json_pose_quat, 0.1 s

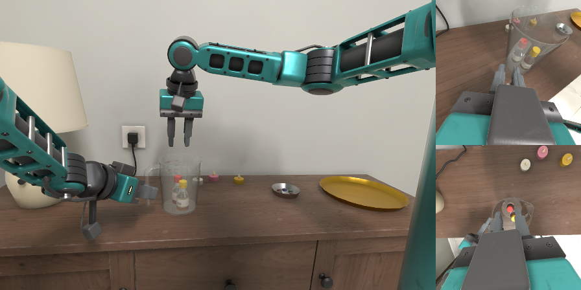R 578 -179 178, 27 -15 -95, -50 -86 -1, 28. L 582 -92 62, 26 -84 -47, -96 -29 0, 18. Camera 93 177 309, 68 -70 -23, -71 -71 5
{"right": {"position": [0.578, -0.179, 0.178], "rotation": [0.037, 0.953, -0.258, 0.154], "gripper": 0.028}, "left": {"position": [0.582, -0.092, 0.062], "rotation": [0.306, 0.689, -0.510, 0.414], "gripper": 0.018}}

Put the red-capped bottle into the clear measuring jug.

{"right": {"position": [0.567, -0.180, 0.220], "gripper": 0.068}, "left": {"rotation": [0.306, 0.688, -0.511, 0.415], "gripper": 0.041}}
